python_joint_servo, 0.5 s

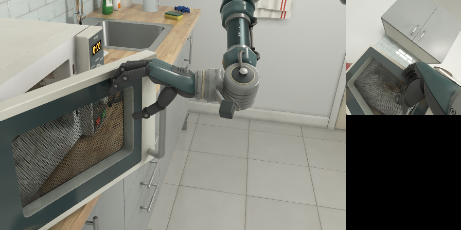R joints 79 56 -122 126 -32 -89 118, 543 -189 1149, 78 -13 -62, 61 -10 79, 54, tips 15 12 124, 21 82 125, 4 81 125, -13 83 121, -27 84 109. Torso joints 896. Base. Camera 549 520 1488, -12 -88 -46, -99 11 4
arm.servo_j([1.385, 0.972, -2.136, 2.199, -0.550, -1.555, 2.053])
arm.gripper.move(0.054)
arm.move_thumb(0.015, 0.012, 0.124)
arm.move_index(0.021, 0.082, 0.125)
arm.move_middle(0.004, 0.081, 0.125)
arm.move_ring(-0.013, 0.083, 0.121)
arm.move_little(-0.027, 0.084, 0.109)
torso.move(0.896)
base.move(0.000, 0.000, 0.000)

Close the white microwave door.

arm.servo_j([1.311, 0.962, -2.088, 1.871, -0.720, -1.527, 2.231])
arm.move_little(-0.028, 0.084, 0.109)
